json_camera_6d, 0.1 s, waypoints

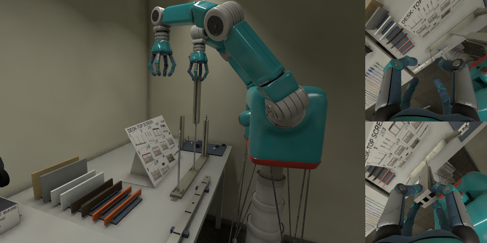R 75 -210 964, -3 98 20, 93 10 -34, 23, tips 0 -18 122, 17 0 122, 0 18 122, -16 0 122. L -86 -201 817, -3 98 19, 25 -18 95, 50, tips 0 31 123, 32 0 123, 0 -32 123, -32 0 123. Base. Camera 477, 3 -98 -19
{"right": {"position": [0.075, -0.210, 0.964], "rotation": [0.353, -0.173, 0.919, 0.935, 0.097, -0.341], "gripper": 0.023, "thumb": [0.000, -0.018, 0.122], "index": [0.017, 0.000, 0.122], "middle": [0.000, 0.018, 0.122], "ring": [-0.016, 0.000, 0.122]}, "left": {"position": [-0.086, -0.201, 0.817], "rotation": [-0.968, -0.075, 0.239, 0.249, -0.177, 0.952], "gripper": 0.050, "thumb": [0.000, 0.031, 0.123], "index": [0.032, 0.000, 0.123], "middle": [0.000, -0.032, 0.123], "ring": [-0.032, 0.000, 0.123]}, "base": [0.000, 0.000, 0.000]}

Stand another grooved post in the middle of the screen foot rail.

{"right": {"position": [0.073, -0.151, 0.975], "rotation": [0.353, -0.172, 0.920, 0.935, 0.098, -0.341], "gripper": 0.009, "thumb": [0.000, -0.007, 0.117], "index": [0.011, -0.002, 0.120], "middle": [0.001, 0.007, 0.117], "ring": [-0.010, -0.002, 0.120]}, "left": {"position": [-0.086, -0.201, 0.817], "rotation": [-0.968, -0.075, 0.239, 0.249, -0.177, 0.952], "gripper": 0.049, "thumb": [0.000, 0.032, 0.123], "index": [0.031, 0.000, 0.123], "middle": [0.000, -0.031, 0.123], "ring": [-0.031, 0.000, 0.123]}, "base": [0.000, 0.000, 0.001]}
